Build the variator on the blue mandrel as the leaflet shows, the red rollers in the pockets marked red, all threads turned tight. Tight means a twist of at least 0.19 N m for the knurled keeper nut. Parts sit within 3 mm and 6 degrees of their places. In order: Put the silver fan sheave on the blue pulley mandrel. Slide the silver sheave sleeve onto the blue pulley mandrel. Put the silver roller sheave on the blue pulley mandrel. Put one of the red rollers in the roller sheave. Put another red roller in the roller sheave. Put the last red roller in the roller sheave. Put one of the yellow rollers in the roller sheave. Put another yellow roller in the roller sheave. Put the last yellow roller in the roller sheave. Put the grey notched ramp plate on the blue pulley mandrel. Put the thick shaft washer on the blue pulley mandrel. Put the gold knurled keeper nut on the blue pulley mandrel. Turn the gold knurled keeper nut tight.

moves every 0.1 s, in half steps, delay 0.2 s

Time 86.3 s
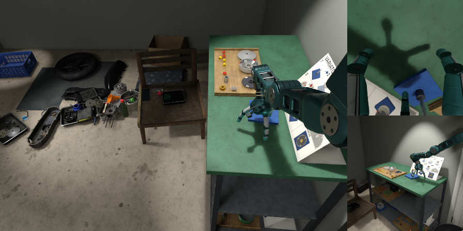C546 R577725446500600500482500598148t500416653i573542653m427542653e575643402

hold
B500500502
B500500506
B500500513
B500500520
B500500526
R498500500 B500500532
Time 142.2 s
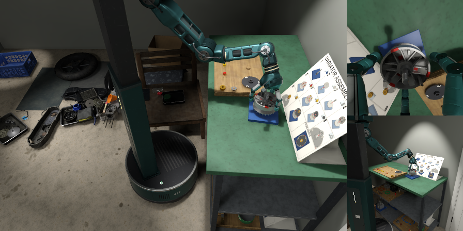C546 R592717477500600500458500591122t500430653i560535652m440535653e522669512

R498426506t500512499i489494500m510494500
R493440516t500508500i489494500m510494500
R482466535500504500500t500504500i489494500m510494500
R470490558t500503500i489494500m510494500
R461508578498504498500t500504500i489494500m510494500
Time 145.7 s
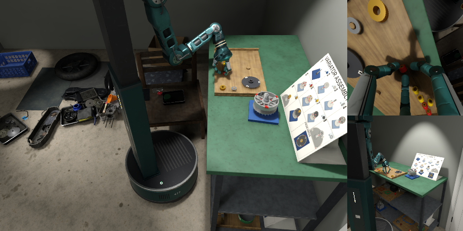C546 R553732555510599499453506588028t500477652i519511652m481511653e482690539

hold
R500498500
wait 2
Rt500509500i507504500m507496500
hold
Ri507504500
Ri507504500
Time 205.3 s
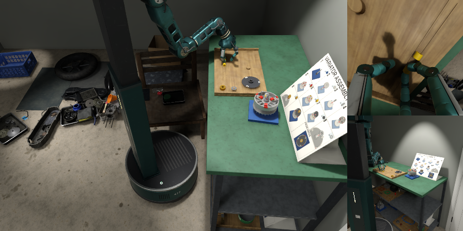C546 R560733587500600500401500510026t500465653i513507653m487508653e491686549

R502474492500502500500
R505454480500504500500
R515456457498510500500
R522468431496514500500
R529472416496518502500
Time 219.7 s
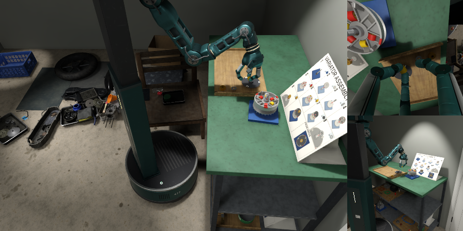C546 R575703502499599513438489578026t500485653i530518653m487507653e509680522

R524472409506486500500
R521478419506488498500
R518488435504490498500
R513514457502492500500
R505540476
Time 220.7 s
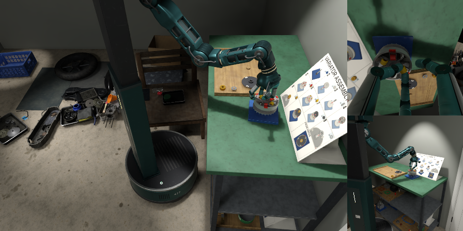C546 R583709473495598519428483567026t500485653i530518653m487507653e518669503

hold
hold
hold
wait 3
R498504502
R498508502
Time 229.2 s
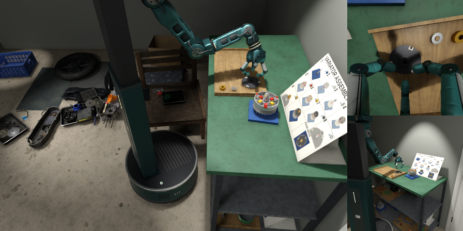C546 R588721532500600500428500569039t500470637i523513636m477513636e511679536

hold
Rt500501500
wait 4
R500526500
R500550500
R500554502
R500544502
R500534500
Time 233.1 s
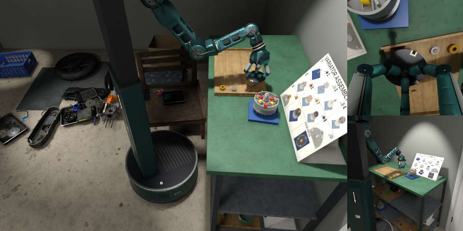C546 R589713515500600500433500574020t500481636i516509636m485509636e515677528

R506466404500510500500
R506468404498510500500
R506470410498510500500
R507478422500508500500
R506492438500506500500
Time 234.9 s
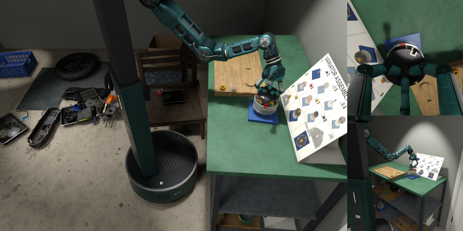C546 R592706477500600500443500583019t500481636i516509636m485509636e523668511

R498510500
R498510500
R500510500
R500508500
R500508500
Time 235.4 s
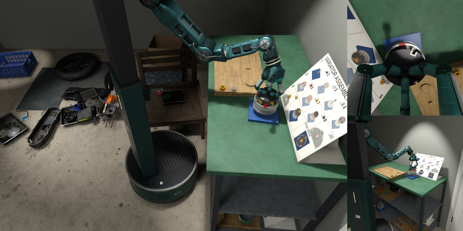C546 R592709477500600500444500583019t500481636i516509636m485509636e522669512

R500510500
R500508500
R498504500
hold
hold
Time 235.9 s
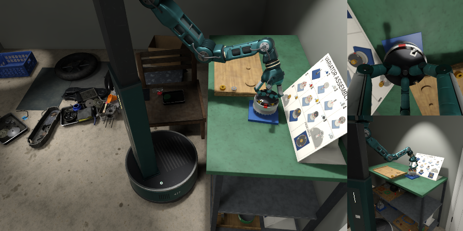C546 R592711477500600500443500582019t500481636i516509636m485509636e522669512

hold
R500500502
hold
R500504500
R500504500
R500504500
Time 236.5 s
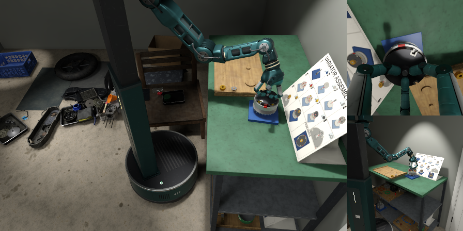C546 R592712477500600500443500582019t500481636i516509636m485509636e522669512

R500504502
R500502502
hold
hold
R500504500500496500500
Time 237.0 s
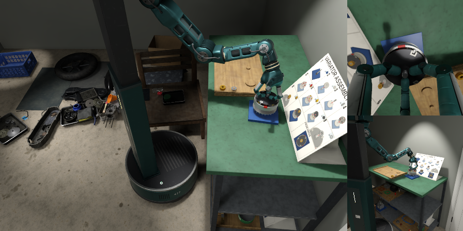C546 R592713477500600500444500583020t500481636i516509636m485509636e521670512

R500506500500492500500
R500504502500490500500i490493492m510495493
R500502502500490500500i490493492
Ri490493492
Ri490493492
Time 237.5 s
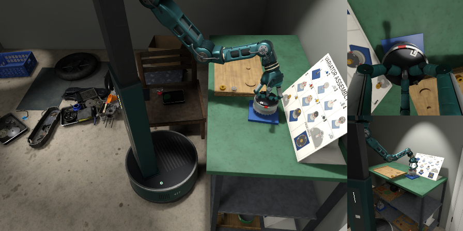C546 R592714477500600500439500579020t500481636i516509636m485509636e521670512

Ri490493492
Ri490492492
Rt500505497i492494494m507496495
Rt500502499i497498498m503499498
Rt500499500i501500500m499500500
Rt500498500i501501500m499501500
Rt500498500i502501500m498501500
R500500500t500497500i503502500m497502500
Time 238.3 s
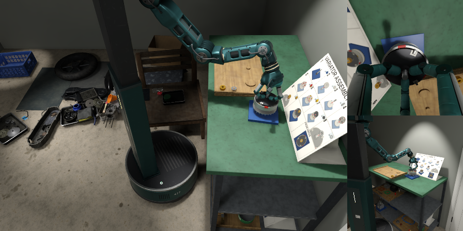C546 R592714477500600500438500578021t500480636i516509636m485509636e520670512

Rt500496500i505503500m494503500
hold
Ri503502501m496502501
Rt500499501
hold
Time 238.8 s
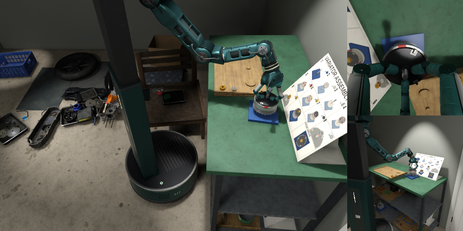C546 R592714477500600500438500578033t500475636i522512636m479512636e520670512

hold
R498474500t500497500i503502500m497502500
R496448504
R489452515500498500500
R480474531500496500500
R467498550500492500500
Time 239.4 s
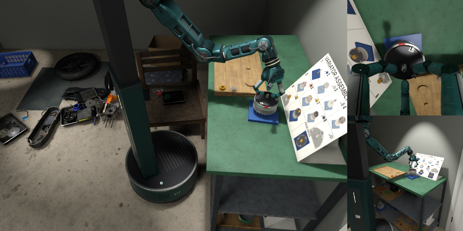C546 R591706478500600500437500578039t500472637i524514637m476514636e521670512

R458516568500492500500
R451524575500490500500
R447526577500488502500
R447526579500488502500
R447526579502488500500
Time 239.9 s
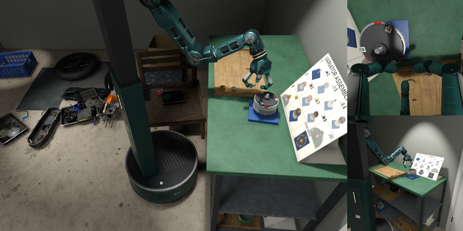C546 R579710496500600499431501572040t500472637i525514637m475514636e508680521

R447528579502486500500
R449528575502484502500
R456530565500486502500
R465532552500488502500
R480532531502492500500
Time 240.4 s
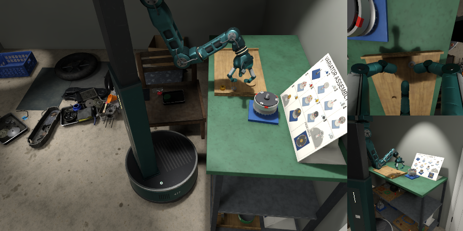C546 R565717517500600499422501562040t500472637i525514637m475514636e492688530

R493528512
R498518502
hold
hold
hold
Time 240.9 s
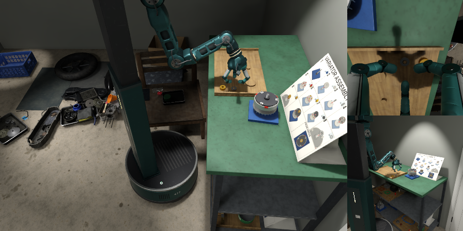C546 R562723521500600500420500559040t500472637i525514637m475514636e487690531

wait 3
R502526500
R502550500
R500552500
R498544500
R500534500
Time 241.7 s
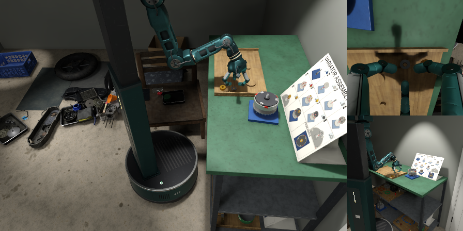C546 R563729521500600500420500559040t500472637i525514637m475514636e485690531

R500524500
R500512500
hold
hold
Rt500504500i497499500m502499500
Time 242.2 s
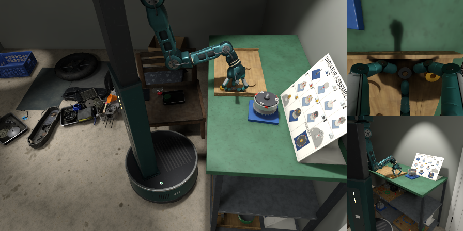C546 R563737521500600500420500559040t500472637i525514637m475514636e483690530

Rt500510500i493496500m507496500
Rt500511500i489494500m510494500
Rt500500499i498499499m502499499
Rt500501498i496498497m504498497
Rt500501498i497498497m503498497
Rt500504499i496498498m504498498
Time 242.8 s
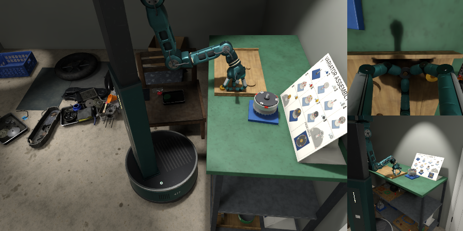C546 R563737521500600500420500559025t500480636i518510636m482511636e483690530

hold
Rt500503499
Rm504498498
hold
R500496500
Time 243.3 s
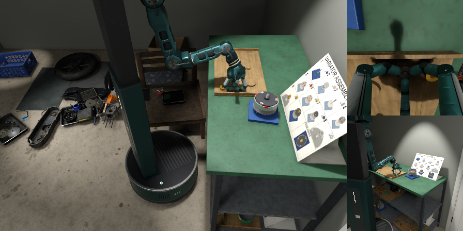C546 R563737521500600500420500559023t500480636i517510635m483510635e483690530

R502470498
R507442490
R518432473500502500500
R529438456500504502500
R540448440500504502500
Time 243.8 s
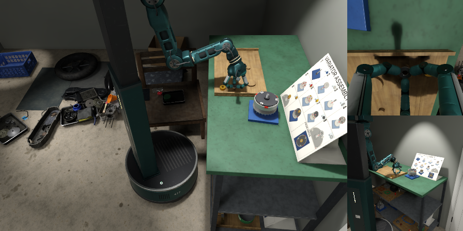C546 R563730520500600500420500559023t500480636i517510635m483510635e485690530

R548456429500504500500
R551460425
R549460425
R549458425
R549458427
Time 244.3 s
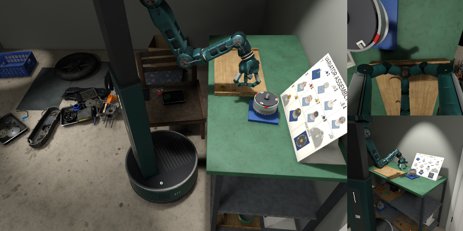C546 R576715501500600500422500562023t500480636i517510635m483510635e504683522

R546462429
R544466433
R538476440498498500500
R531488454
R518504473
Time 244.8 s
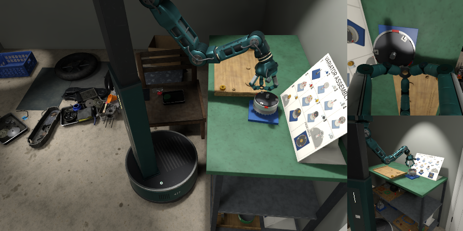C546 R589705482500600500421499562023t500480636i517510635m483510635e518672512

R507514488
R502512498
hold
hold
hold
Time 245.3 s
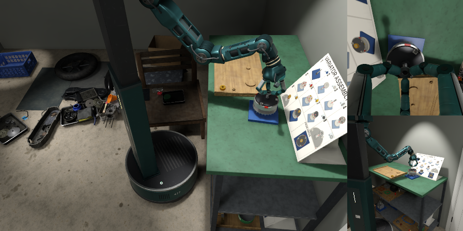C546 R592706476500600500421500561023t500480636i517510635m483510635e520670510

hold
Rt500504497
hold
hold
R500504500
R500508500
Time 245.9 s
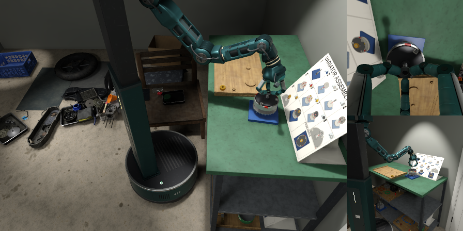C546 R592706477500600500421500561023t500481636i517510635m483510635e520670510

R500510500
R500510502
R500512502
R500512500
R500510500
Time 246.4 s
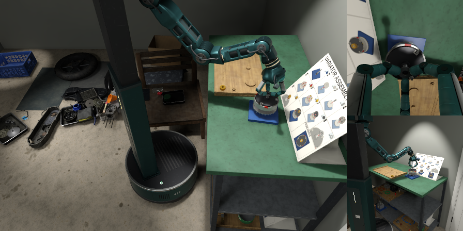C546 R592709477500600500421500561023t500481636i517510635m483510635e520670510

R500510500
R500510500t500503498i496498498m503499499
R500512500
R500512500
R500508500t500502499i498499499m502500499
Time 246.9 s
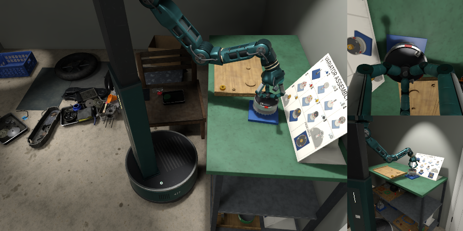C546 R592712477500600500421500561023t500481635i517510635m483510635e519671510

Rm502500499
Rm502500499
Rm502500499
hold
Rm502500499
Rt500501500i499500500m501500500
Rt500499500i501500500m499500500
hold
Rt500498500i502501500m498501500
Rt500493500i506503500m494503500
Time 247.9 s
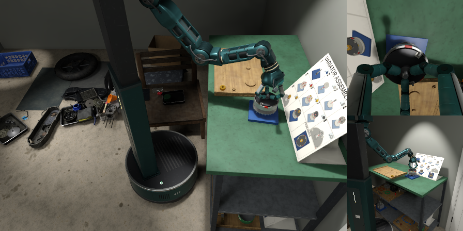C546 R592713477500600500421500561023t500480636i517510636m483510636e519671510

Rm495503501
Rt500495501i504502501
Ri502501501m498501501
hold
hold
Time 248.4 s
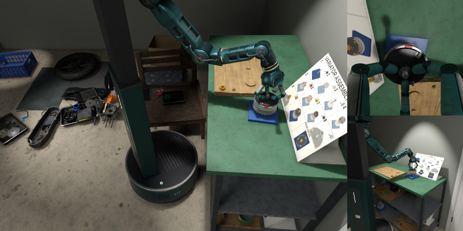C546 R592713477500600500421500561037t500473637i523513637m477513637e519671510

hold
R498476502
R494454506
R489448511
R485458515
R487470513
R489482511502502500500
